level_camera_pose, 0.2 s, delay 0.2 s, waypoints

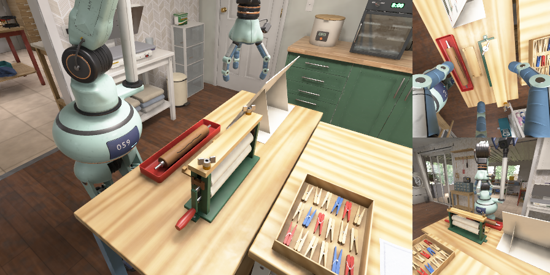R 113 251 696, 0 100 0, 18 0 -98, 110, tips 0 -64 147, 55 31 147, -55 31 147. Base. Camera 598, 1 58 81, 100 -2 0
R528563424500600500518500402110t500500500i500500500m500500500 B500500500

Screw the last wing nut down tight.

done
